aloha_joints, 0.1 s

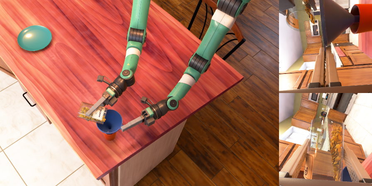R joints -18 26 68 -77 -31 -26, 618 -125 223, 98 -21 -5, -9 -21 -97, 68. L joints -9 21 58 115 -24 -27, 570 17 159, 86 -51 0, 0 0 -100, 1. Torso joints 421. Base. Camera 1049 264 1355, -48 -19 -86, -47 88 6
[-0.157, 0.375, 1.006, 2.002, -0.424, -0.467, 0.02, -0.319, 0.459, 1.194, -1.341, -0.547, -0.461, 0.85, 0.421, 0.000, 0.000, 0.000]

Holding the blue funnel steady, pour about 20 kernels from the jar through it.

[-0.157, 0.376, 1.005, 2.004, -0.424, -0.469, 0.00, -0.331, 0.462, 1.162, -1.475, -0.548, -0.412, 0.73, 0.421, 0.000, 0.000, 0.000]
